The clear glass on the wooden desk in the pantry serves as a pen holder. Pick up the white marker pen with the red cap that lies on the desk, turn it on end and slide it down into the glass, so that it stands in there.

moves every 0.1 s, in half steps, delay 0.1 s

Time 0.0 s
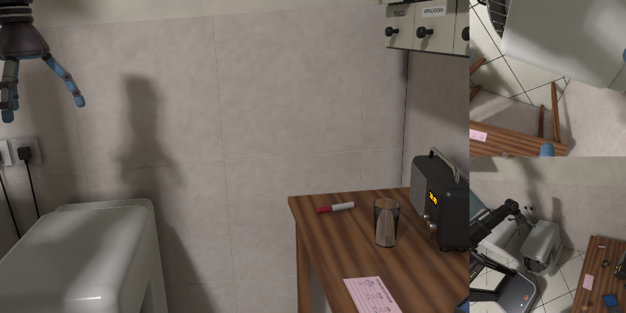C517 R401529446500600500511500599142t500418647i571541647m429541647e394468422

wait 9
R504500501
R525500512501500496500t500506500i495497500m505497500
R553500524505502493500t500512500i490494500m510494500
R586498539506504489500i490494500m510494500
R608498547508504486500t500509499i491495499m509495499
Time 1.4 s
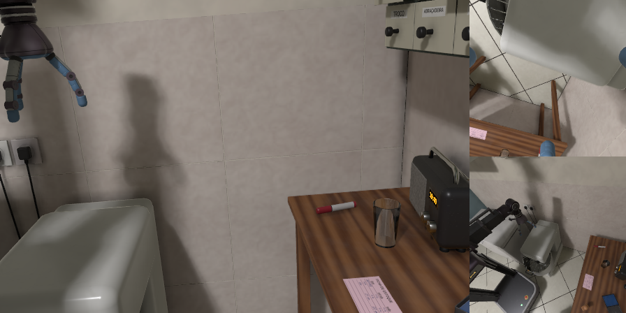C517 R404529447501600501511499599136t500424647i566538647m434538647e396468423

R619498553508504484500t500506500i491495500m509495500
R625496554511502483500t500506500i490495500m510495500
R627496554511502483500t500506500i490494500m510494500
R628494552511502483500t500507500i490494500m510494500
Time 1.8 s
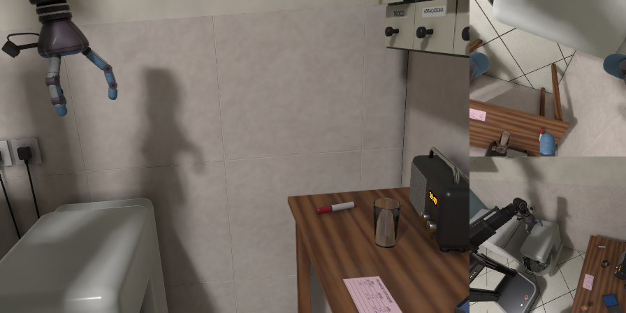C517 R422529455509599505513494599111t500434647i554531647m446531647e408468429

R628494552510502485500t500507500i490494500m510494500
R628492552510502485500t500508500i490494500m510494500
R628492551510502485500t500508500i490494496m510494496
R628490551511502483500t500509500i490494492m510494492
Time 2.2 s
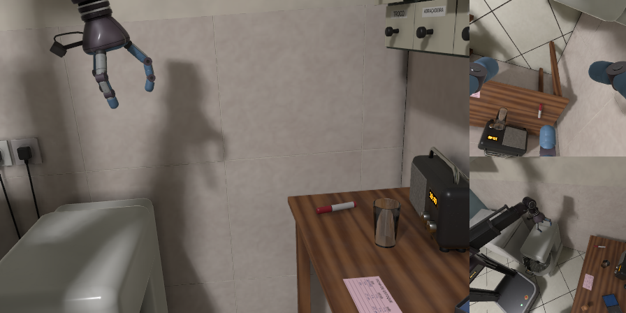C517 R443528464517598511513487598087t500443647i543525647m458525647e422468435

R629488549511502483500t500509500i490494488m510494488
R627488548511500483500t500509498i490494489m510495489
R628486546511500483500t500511493i496498494m504498494
R628486546511500483500t500512489i497498497m503498497
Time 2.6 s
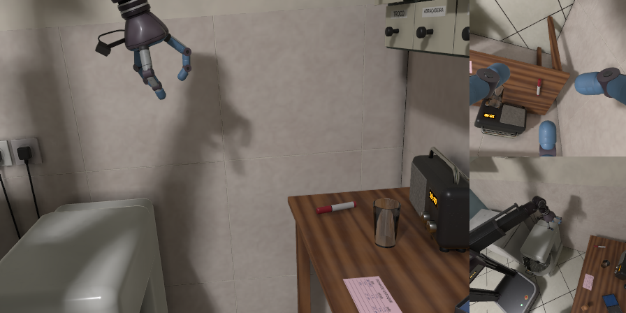C517 R464526472526595516513480597060t500454646i529517636m471517636e436468440

R630486547511500483500t500512488
R630484547511500483500t500509496i497498498m503498498
R631484545510498485500t500507501i488493494m512493494
R629482544510498485500t500497502i499500500m501500500
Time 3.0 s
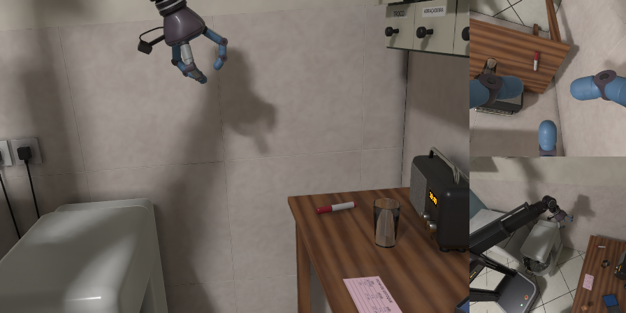C517 R485524480535591521511474596045t500468634i526515633m474515633e450468446

R629480542510498485500t500500497i501501501m499501501
R629480544511500483500t500499496i506504503m494503503
R629478542511498483500t500502497
R629478542511498483500
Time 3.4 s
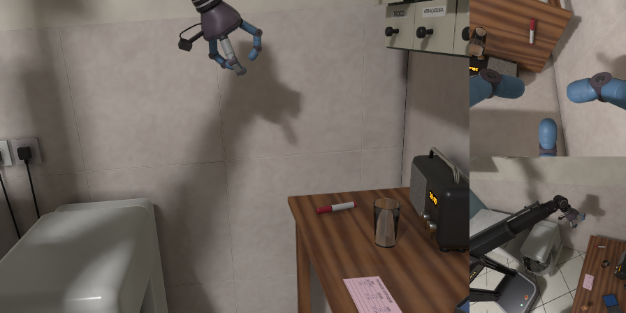C517 R505521487542587526507468594042t500469634i524514632m476514632e465468450

R629476542513498483500i501500500
R626476541513498483500
R611478535510498485500
R590482528507498488500
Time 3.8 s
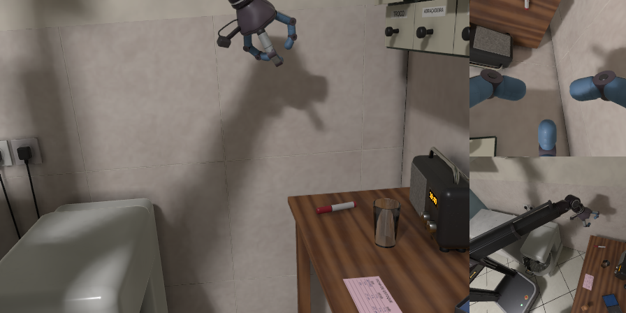C517 R524518493548582531504463593043t500470633i526515633m474515633e481468455

R558488517505500491500
hold
hold
hold
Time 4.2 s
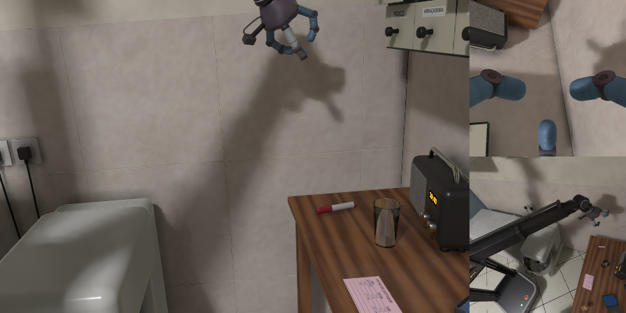C517 R538515498553577535501458591043t500470633i526515633m474515633e490468457

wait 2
R500502500
R500506500
R500514500e500514500
R500524500e500524500
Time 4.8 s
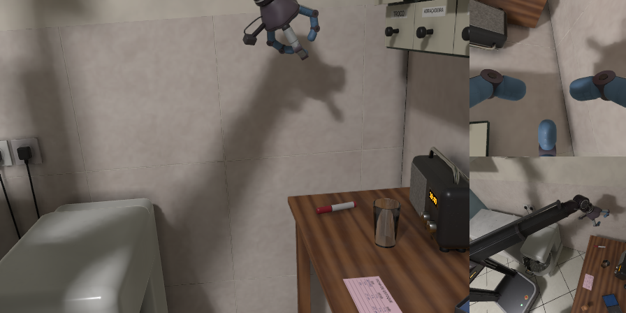C517 R538515498554577535501458591043t500470633i526515633m474515633e490468457

R500534500e500532500
R500542500e500542500
R500550500e502550501
R500558500e502554501
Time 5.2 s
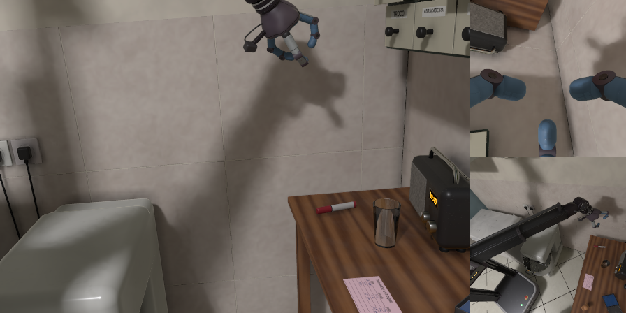C517 R538520498554577535501458591043t500470633i526515633m474515633e490473457

R501568498e506558502
R501576498e507560505
R501574498e507560505
R500572500e505560504
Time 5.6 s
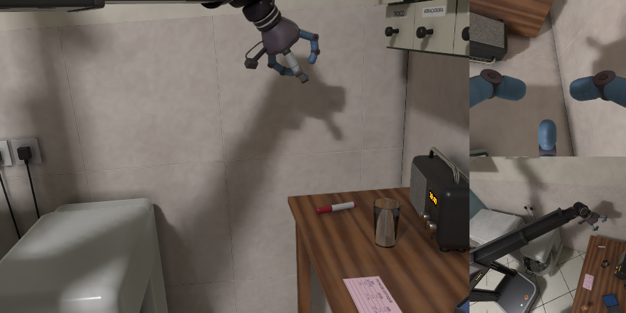C517 R538530498553577535501459591043t500470633i526515633m474515633e490482457

R500568500e502560501
R500570500e502560501
R500570500e502560501
R500568500e502560501
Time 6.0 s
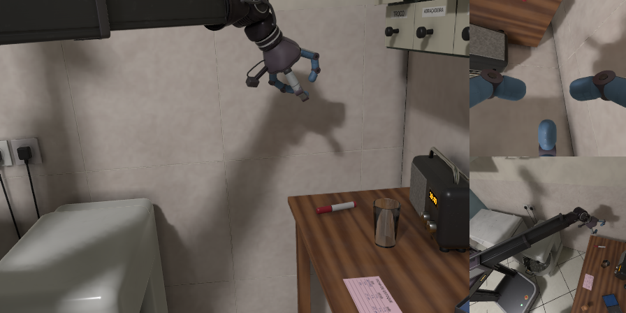C517 R538539498552578534501459591043t500470633i526515633m474515633e490492457

R498568499e500560500
R498568499e500560500
R500570500e502560501
R500570500e502560501
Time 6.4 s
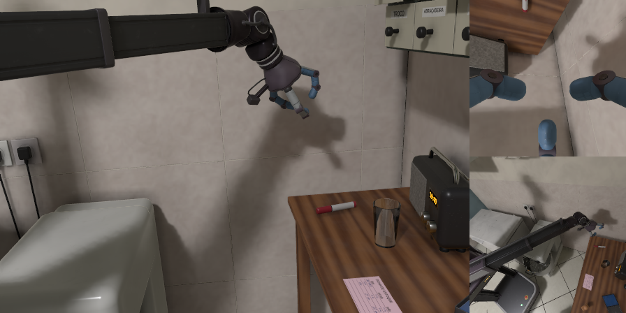C517 R538550498552578534501459591043t500470633i526515633m474515633e490502457

R500570500e504560501
R501568498e500560500
R501568498e500560500
R500568500e502560501
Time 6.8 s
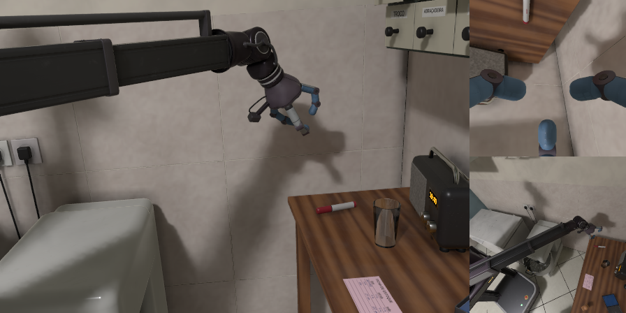C517 R538560498552578534501459591043t500470633i526515633m474515633e490512458

R500570500e502560501
R500570500e502560501
R500570500e502560501
R500568500e502560501
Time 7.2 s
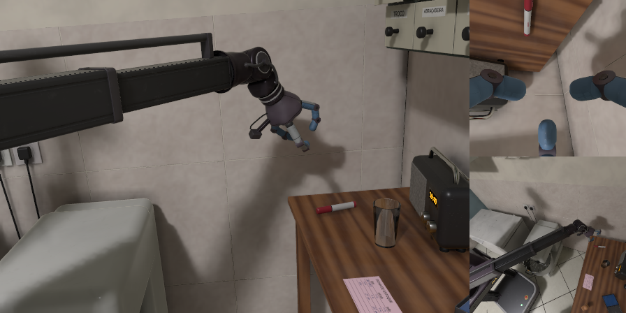C517 R538570498552578534501459591043t500470633i526515633m474515633e490522458

R500568500e500560500
R500568500e502560501
R500568500e500560500
R500568500e500560500
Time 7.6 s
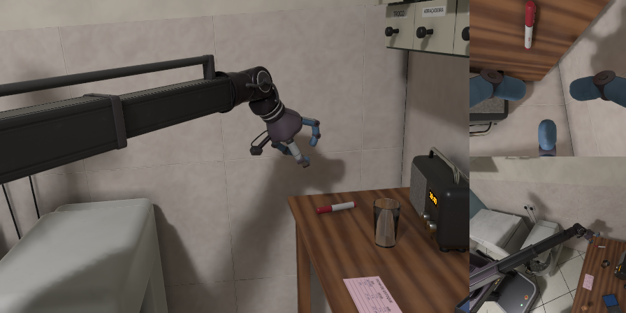C517 R538580498552578534501459591043t500470633i526515633m474515633e490532458

R500570500e502560501
R500568500e500560500
R500568500e500560500
R501568498e500560500
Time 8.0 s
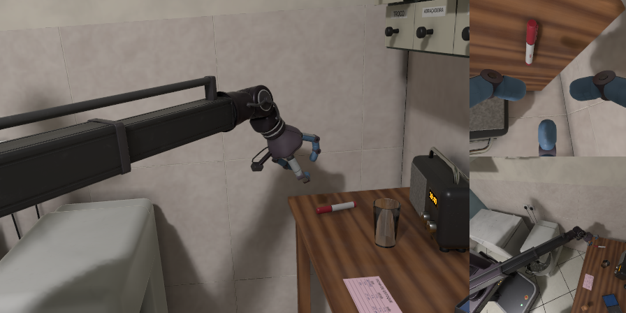C517 R538590498552578534501459591043t500470633i526515633m474515633e490542458

R501568498e500560500
R500566500e500560500
R500560500e497560497
R500552500e495558496
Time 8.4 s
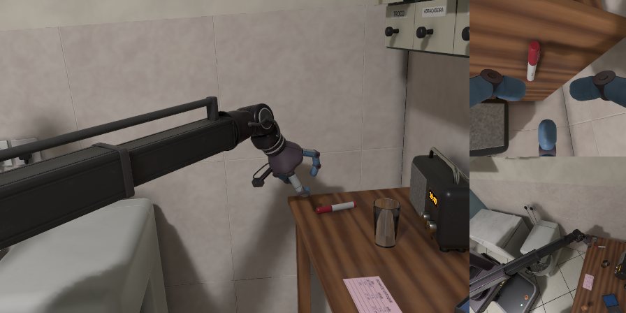C517 R538600498552578534501459591043t500470633i526515633m474515633e490552457

R500542500e495546496
R500530500e498532499
R500518500e500520500
hold
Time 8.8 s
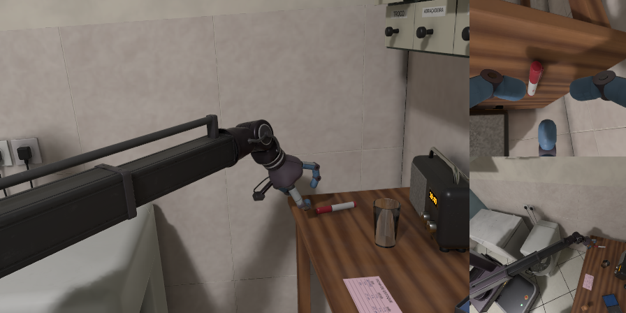C517 R538607498554577535501458591043t500470633i526515633m474515633e490560457

hold
hold
R516504504499502504500t500502500i499500500m501500500
R535508509496506505500t500508500i494497500m506497500
